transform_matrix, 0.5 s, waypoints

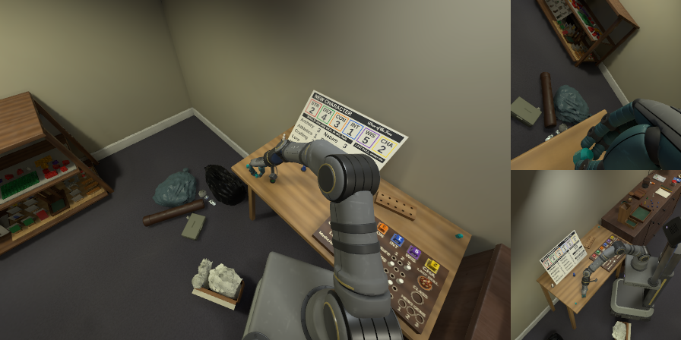R 481 326 807, 0 0 -100, 17 98 0, 10, tips 13 28 105, 20 51 105, 6 50 105. Base. Camera 11 183 1483, 58 19 -80, 31 -95 0
matrix: -0.985 0.174 -0.001 0.481 0.174 0.985 -0.005 0.326 0.000 -0.005 -1.000 0.807; gripper: 0.010; thumb: 0.013 0.028 0.105; index: 0.020 0.051 0.105; middle: 0.006 0.050 0.105
base: 0.000 0.000 0.000

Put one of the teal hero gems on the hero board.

matrix: -0.944 0.330 -0.001 0.449 0.330 0.944 -0.004 0.191 0.000 -0.004 -1.000 0.842; gripper: 0.000; thumb: 0.013 0.033 0.103; index: 0.020 0.049 0.104; middle: 0.005 0.047 0.104
